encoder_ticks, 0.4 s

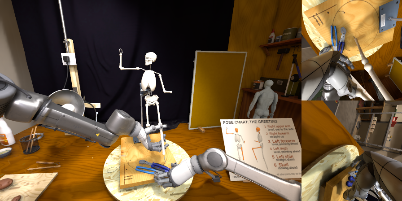R joints 48 57 -49 104 -76 43 63, 600 -74 75, 73 44 -53, -61 77 -20, 80, tips 11 3 133, 25 98 135, -1 101 135, -13 99 132. L joints 114 51 -122 108 20 7 -84, 665 -62 230, 42 -91 -2, 11 4 99, 43, tips 11 -6 135, 25 -83 136, 5 -48 124, -4 -93 134. Torso joints 555. Base. Head 0 15. Camera 147 0 543, 96 0 -26, 0 -100 0
2598,2694,1491,3230,1178,2542,2770,80,11,3,133,25,98,135,-1,101,135,-13,99,132,3345,2629,663,3271,2274,2133,1097,43,11,-6,135,25,-83,136,5,-48,124,-4,-93,134,555,0,0,2048,2047,2219

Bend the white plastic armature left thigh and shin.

2620,2693,1461,3226,1131,2552,2795,81,11,3,133,24,90,136,22,111,136,-11,100,131,3361,2611,628,3236,2365,2292,1137,29,15,-29,135,25,-83,135,5,-47,123,-13,-73,135,553,0,0,2048,2047,2219
